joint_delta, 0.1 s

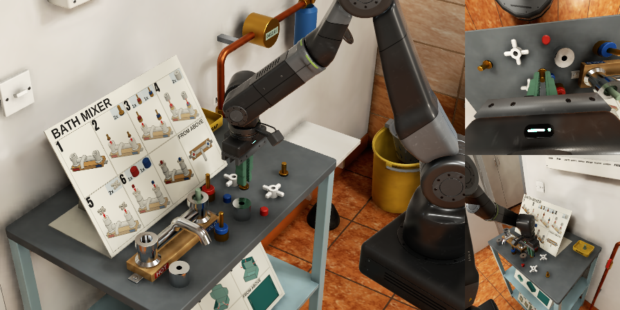R joints -35 35 98 0 47 25, 454 195 66, 0 0 -100, -18 98 0, 10. Torso joints 470. Base. Camera -501 1161 1046, 59 -58 -56, -70 -72 0

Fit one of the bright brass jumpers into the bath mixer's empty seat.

R465473459501569535490 B500500500
